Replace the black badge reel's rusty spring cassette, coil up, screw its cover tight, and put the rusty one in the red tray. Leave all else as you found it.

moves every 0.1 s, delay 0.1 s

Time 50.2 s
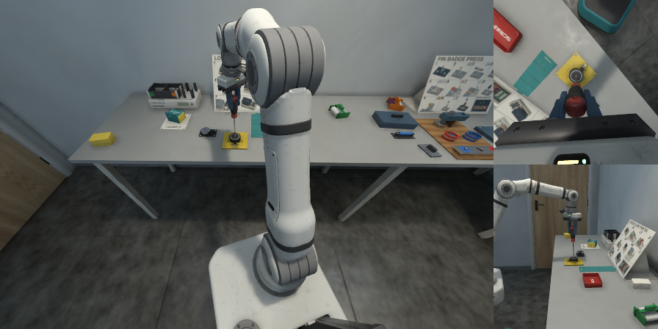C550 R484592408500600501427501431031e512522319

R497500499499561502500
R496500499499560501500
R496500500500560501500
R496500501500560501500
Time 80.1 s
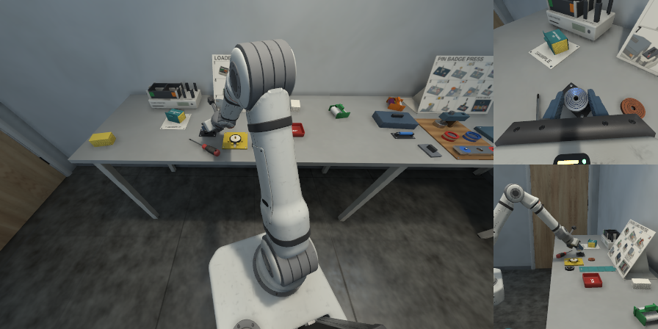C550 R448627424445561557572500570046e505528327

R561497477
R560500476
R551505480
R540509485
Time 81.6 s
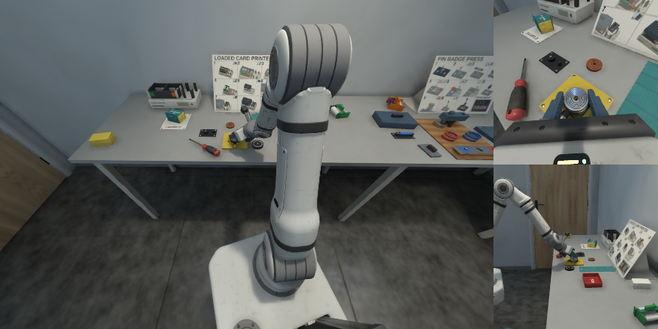C550 R481630412445561557572500570046e521521319

R500502500
hold
hold
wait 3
R500501500499500499500
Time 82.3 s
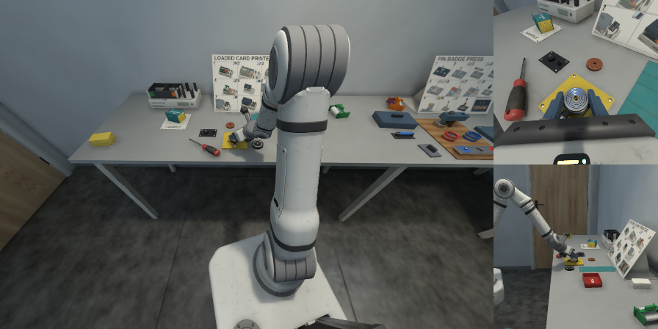C550 R481630412445561557572500570046e520522320

R500502500
R500503500500500500500
R500503500
R500503500
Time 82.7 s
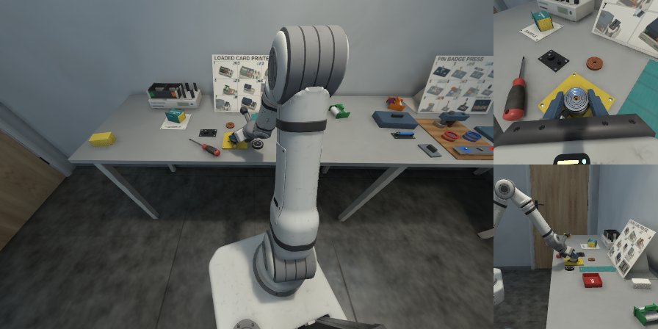C550 R481631412445562556572500570046e520522320

R500503500
hold
hold
hold
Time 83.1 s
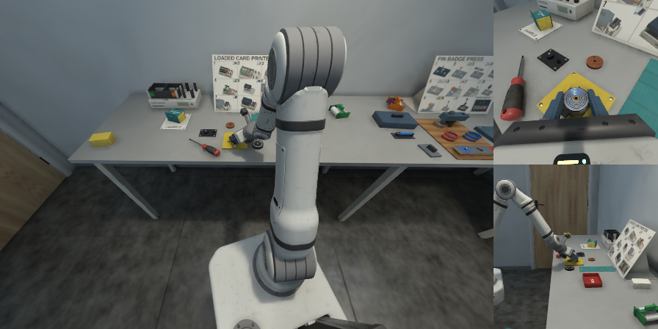C550 R481632412445562556572500570046e520522321

R500500500500500500522
hold
hold
hold
hold
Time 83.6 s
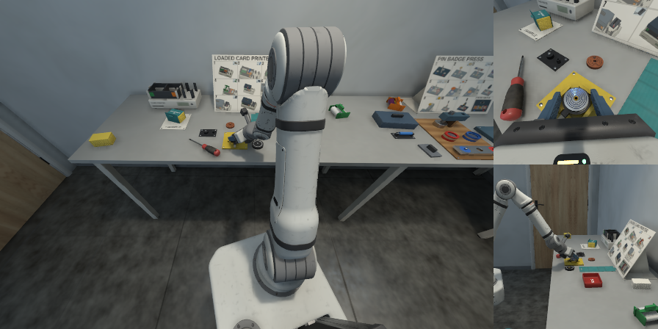C550 R481633412445562556572500570061e520522321

hold
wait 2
R501490499
R504481498500501500500
R519478494500505500500
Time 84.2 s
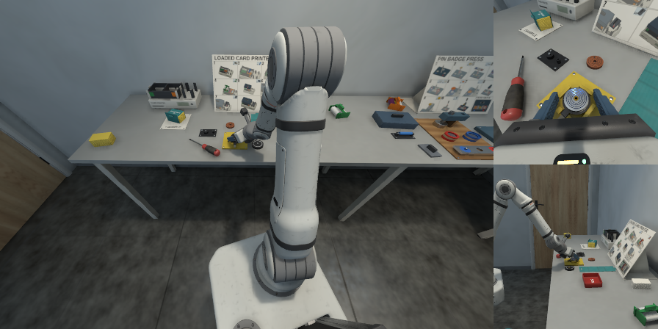C550 R481631412445562556572500570068e520522320

R536483488499510499500
R549493483499514499500
R554502481499515499500
R549510484499513500500
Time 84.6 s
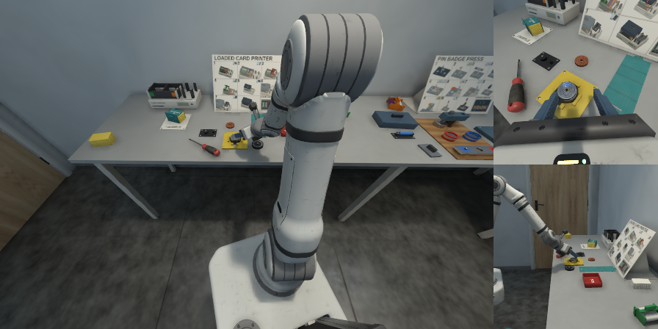C550 R494624408453563562580500560068e524517309

R538512488499509500500
R521509493500505499500
hold
hold
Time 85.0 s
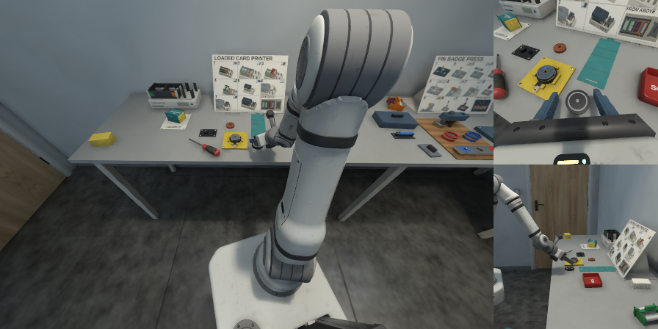C550 R510628403462563568587500549068e527516306

R500500500
hold
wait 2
R498508503
R497516506
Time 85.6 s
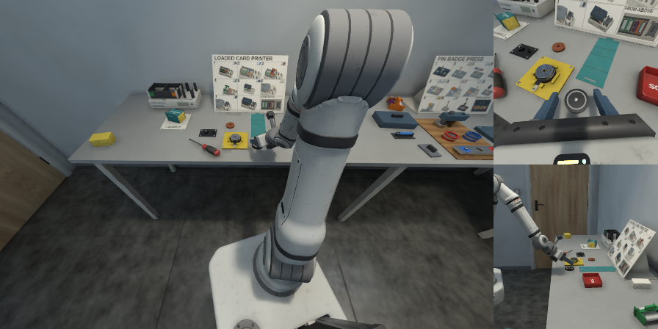C550 R510628403463563568587500548068e528516306

R498517505
R499513502
R500510499
R500509500
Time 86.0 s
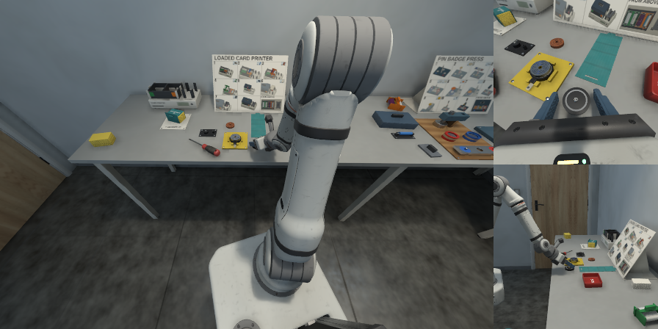C550 R509634405463563568587500548068e528519313

hold
hold
R500500500
hold
R500500500499500500460
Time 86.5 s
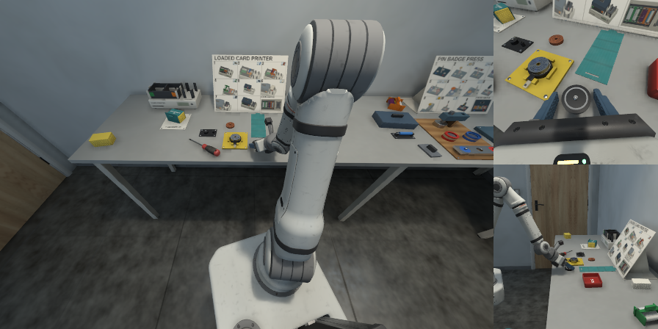C550 R509637404463563568588500548068e528520315

R500500500499500500460
R500499500500500500460
R500500500500500500460
R500500500500500500460
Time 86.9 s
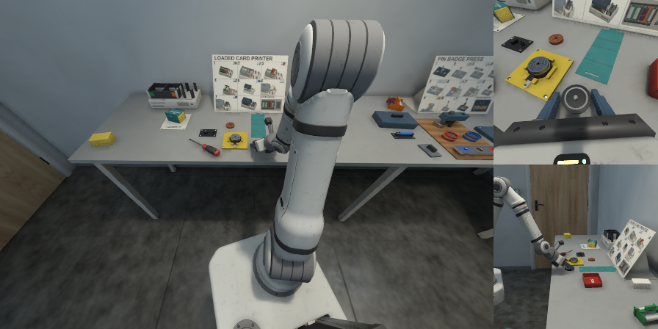C550 R509637404463564568588500548058e528520315

R500500500500500500490
R500499500500500500490
R500499500500500500490
R500500500
hold
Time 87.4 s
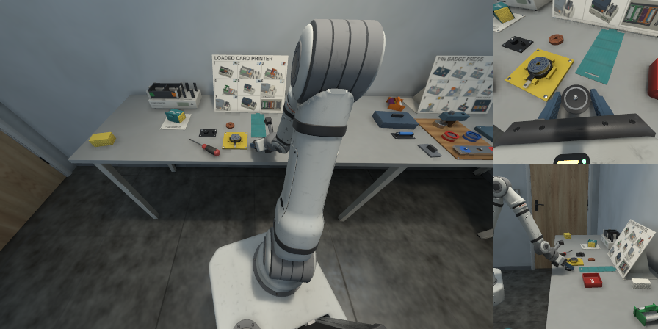C550 R509637404463564568587500548057e528520315

hold
hold
hold
R499490500
R495481501500498500500
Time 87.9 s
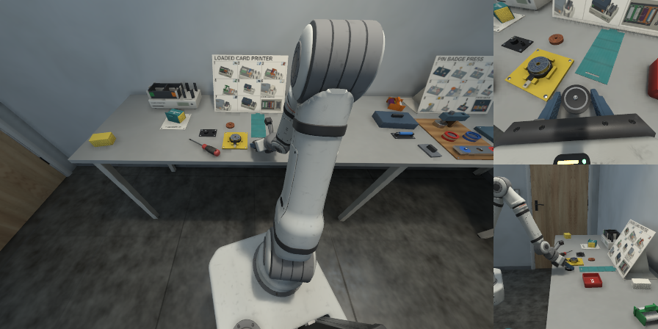C550 R509637404463564567587500548057e528520315

R481477505501494500500
R465480511500490500500
R451485515500487501500
R448488515500485501500
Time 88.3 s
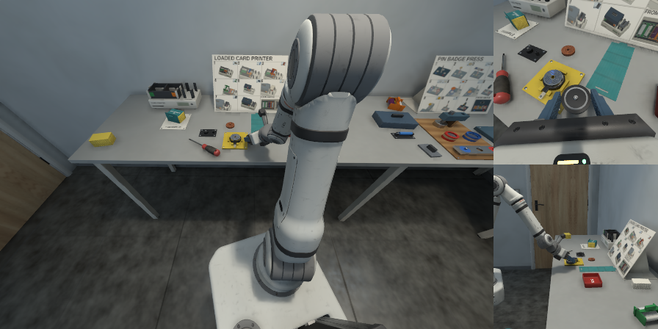C550 R499628407456564563582500557057e526518310

R454495513500487500500
R465501510500491500500
R480506506
R493508502
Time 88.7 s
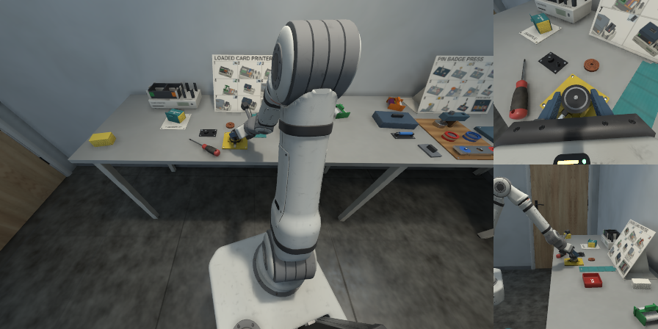C550 R482627412447564555572500569057e521520315

R500505500
hold
hold
hold
R499502500
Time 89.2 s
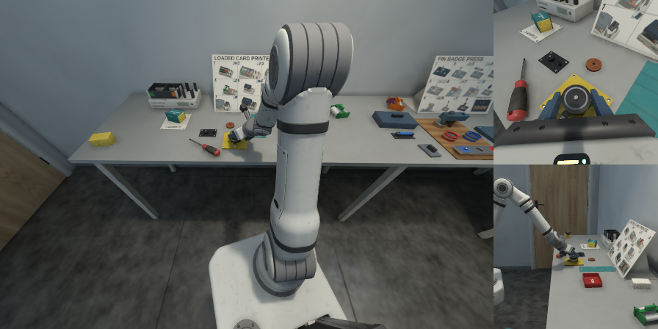C550 R481629412446564556572500569057e520521318

R499505501
R499505501500499500500
hold
R499500500
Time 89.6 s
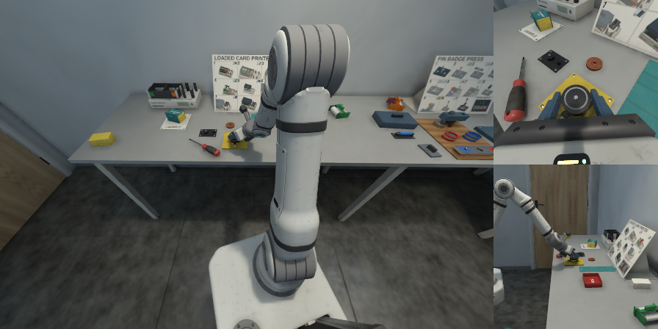C550 R481630412446563555572500570057e520521319

hold
R499501499
R500501498
R501501498
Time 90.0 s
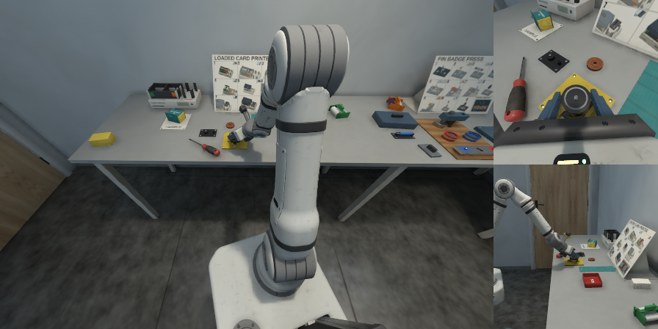C550 R480631412446563555571500570057e520522319

R502501499
R502501500
R502500501
R501500502
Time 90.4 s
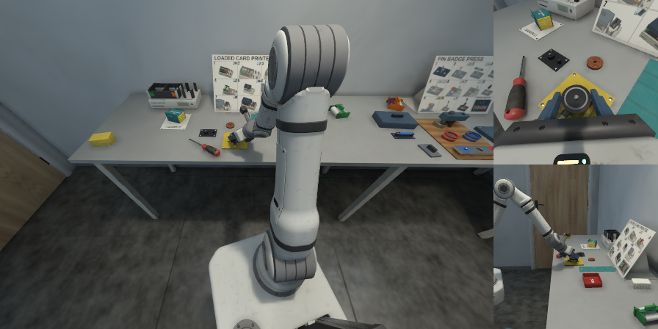C550 R481631412446563555571500570057e520522319

R500500502
R499500502
R498500501
R498500500
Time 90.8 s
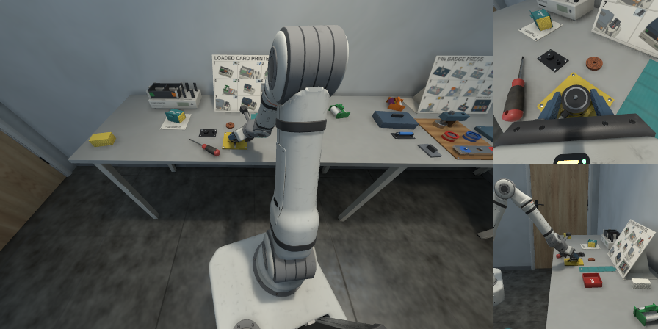C550 R481631413446563555571500570057e520522320

R498500499
R499500498
R500501497
R501500498
